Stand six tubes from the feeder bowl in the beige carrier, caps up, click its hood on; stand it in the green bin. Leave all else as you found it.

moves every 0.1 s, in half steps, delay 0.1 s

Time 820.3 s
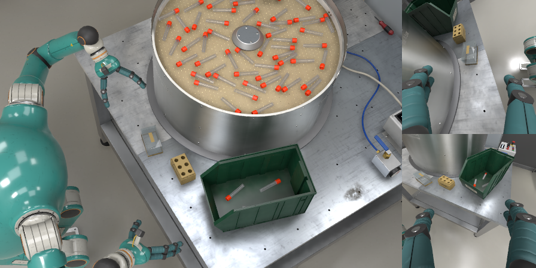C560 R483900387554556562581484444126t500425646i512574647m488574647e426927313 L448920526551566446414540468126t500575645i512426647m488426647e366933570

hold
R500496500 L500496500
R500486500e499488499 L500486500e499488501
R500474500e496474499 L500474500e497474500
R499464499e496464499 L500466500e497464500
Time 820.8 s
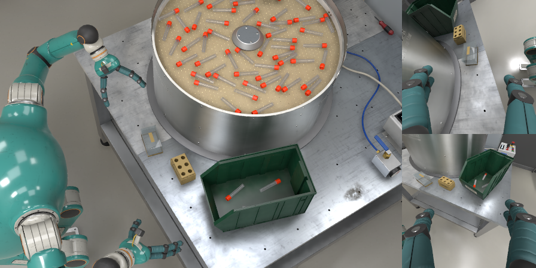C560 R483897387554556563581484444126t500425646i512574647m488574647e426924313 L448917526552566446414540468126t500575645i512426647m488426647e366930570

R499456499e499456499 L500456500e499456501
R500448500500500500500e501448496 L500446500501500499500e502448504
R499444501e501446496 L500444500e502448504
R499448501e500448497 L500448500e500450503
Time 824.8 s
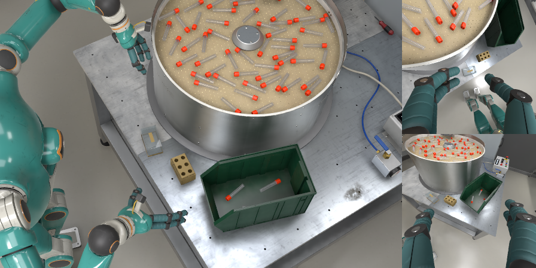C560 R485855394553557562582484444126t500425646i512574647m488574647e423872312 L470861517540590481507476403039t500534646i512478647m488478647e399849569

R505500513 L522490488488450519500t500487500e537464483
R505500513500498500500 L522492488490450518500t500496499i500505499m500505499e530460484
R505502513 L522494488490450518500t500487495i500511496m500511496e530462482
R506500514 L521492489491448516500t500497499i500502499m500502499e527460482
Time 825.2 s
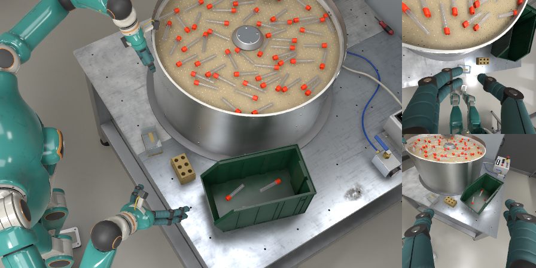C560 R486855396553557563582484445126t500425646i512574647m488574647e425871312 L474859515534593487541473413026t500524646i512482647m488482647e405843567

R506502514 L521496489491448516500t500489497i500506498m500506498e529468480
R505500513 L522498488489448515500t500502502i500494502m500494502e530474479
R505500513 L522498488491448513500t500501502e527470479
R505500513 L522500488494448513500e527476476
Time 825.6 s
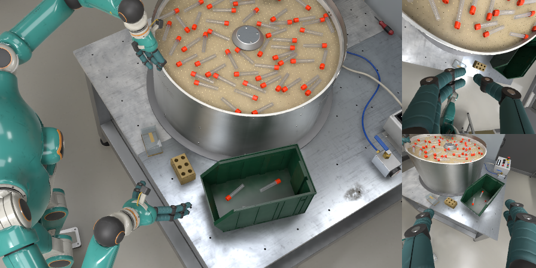C560 R488855399553557563582484445126t500425646i512574647m488574647e428870313 L479859512525596492578475442018t500519645i512483646m488483646e413834561

R505500513 L522502488492446512500e530484473
R505500513 L525504487492446512500i500499500m500499500e524478476
R505502513 L526508489493448510500e526478475
R503500511 L528504487495446509500
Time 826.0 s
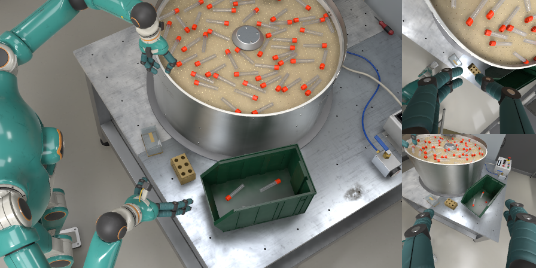C560 R489856402553557563582484445126t500425646i512574647m488574647e430869314 L484860510519598495596480479022t500520646i512481647m488481647e419830556

R505500510 L531506487495446509500
R505500510 L533510487495446509500e534492466
R503500508 L536510487496446507500e528480466
R503500508500498500500 L540510488496446507500e529480462
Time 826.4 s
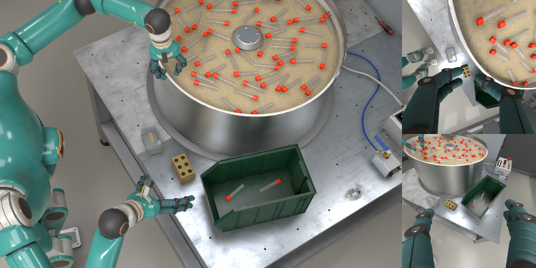C560 R490856404553557563582485445126t500425646i512574647m488574647e432868315 L491862507513599498597488520022t500520646i512481646m488481646e425828548

R502498507 L543506488496446507500
R502502507 L549512488496446507500
R503502506 L553512489495446506500
R502500504 L557510487495448506500
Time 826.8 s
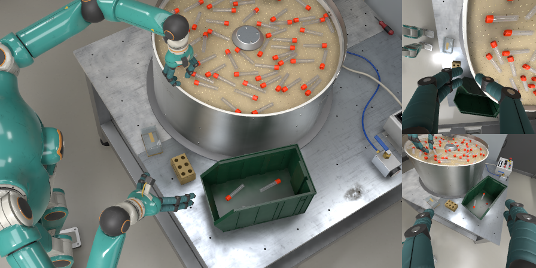C560 R490856406552557563582484446126t500425646i512574647m488574647e433868316 L501864504507600498582495557022t500520646i512481646m488481646e433826537

R500500503 L559508489495450506500
R500500503 L549506491496460504500
L532504494499474501500
L515502498500488500500
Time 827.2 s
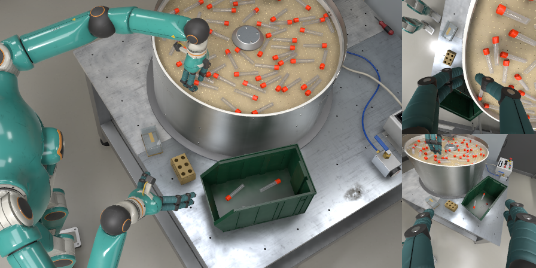C560 R490856406552557563582484446126t500425646i512574647m488574647e434868316 L512866502504600497562500579022t500520646i512481646m488481646e440826523

hold
R500500500
hold
hold
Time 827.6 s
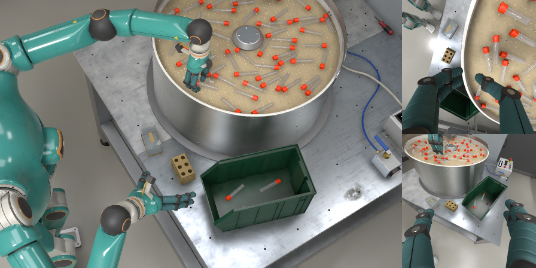C560 R490856406552557563582484446126t500425646i512574647m488574647e434868316 L512866502504600497560500580022t500520646i512481646m488481646e440826523

B507497503
B518493507
B531488512
B542483516
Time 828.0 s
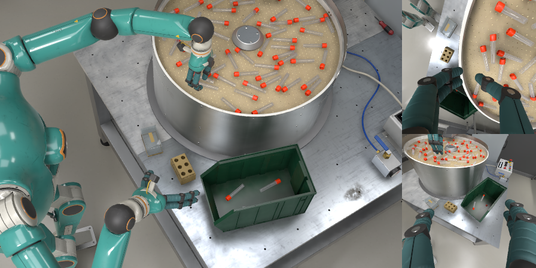C560 R497855408551557564583484447126t500425646i512574647m488574647e443868316 L517865504505600497559500581022t500520646i512481646m488481646e445826523

B551480519
B556478521
B557477522
B555478522
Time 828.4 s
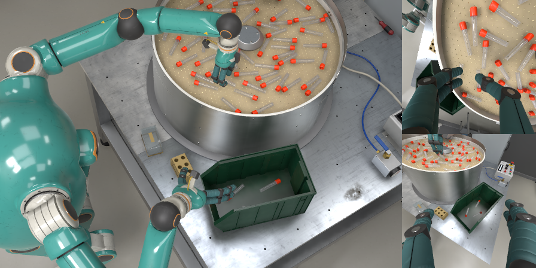C560 R525856413547557567587484452126t500425646i512574647m488574647e476868318 L539866510504600497554500584022t500520646i512481646m488481646e465826525

B551481520
B543483517
B533487513
B521492508
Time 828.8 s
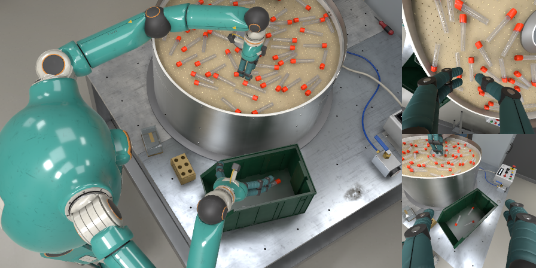C560 R546856418544557569589485457126t500425646i512574647m488574647e498868321 L554866516504600497550500587022t500520646i512481646m488481646e478826526

hold
L494496500
hold
hold
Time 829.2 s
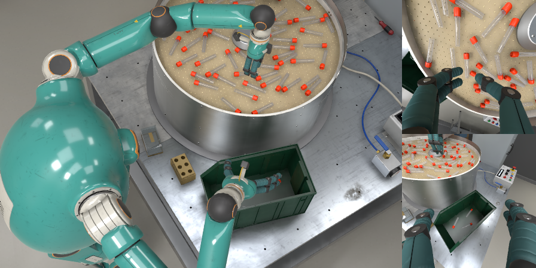C560 R548856419543557570589484458126t500425646i512574647m488574647e505868322 L556865517505600497549500587022t500520646i512481646m488481646e482826527

hold
hold
hold
hold
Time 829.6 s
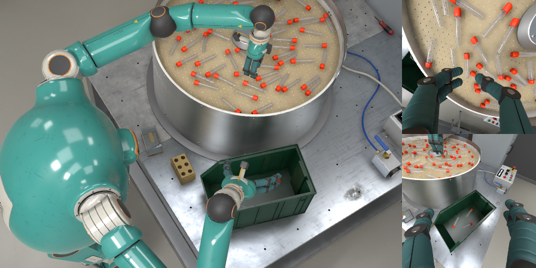C560 R549856419543557570589485458126t500425646i512574647m488574647e505868322 L557866517504600497549500587022t500520646i512481646m488481646e482826527

hold
hold
L497514500
L492530500
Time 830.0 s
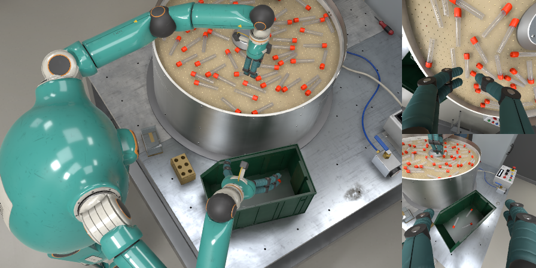C560 R549856419543557570589484458126t500425646i512574647m488574647e505868322 L557867517504600497549500587022t500520646i512481646m488481646e482826528

L487548502
L485556502500498500500
L487552502
L490538502
